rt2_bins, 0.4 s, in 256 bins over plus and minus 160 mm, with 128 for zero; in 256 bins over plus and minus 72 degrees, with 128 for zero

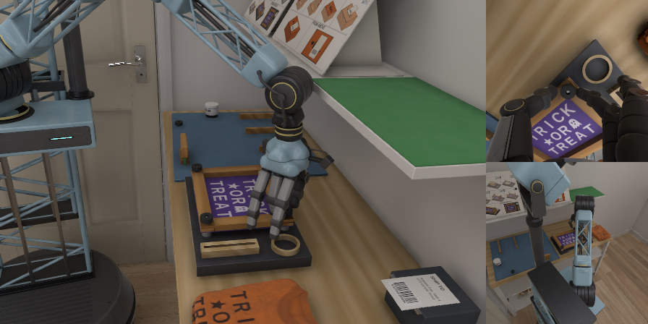R 584 629 92, 2 7 -100, 54 -84 -5, 33, tips 0 -30 176, 30 99 175, 0 27 177, -30 98 174. Base. Camera 1330 225 621, -83 32 -45, 34 94 4

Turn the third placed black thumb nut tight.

0 128 128 127 125 124 200 198 128 128 128 128 138 121 128 129 128 128 138 121 128 128 128
